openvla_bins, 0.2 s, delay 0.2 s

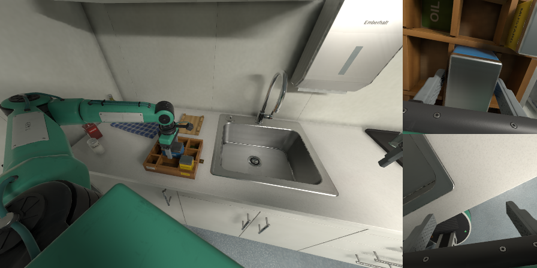R 611 107 388, 0 74 67, 87 33 -36, 110. L -136 74 644, 0 73 68, -19 67 -72, 76. Base. Camera 559, 0 -74 -68

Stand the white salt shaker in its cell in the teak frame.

128 128 128 128 128 128 255 122 109 113 128 128 128 176 128 128 128
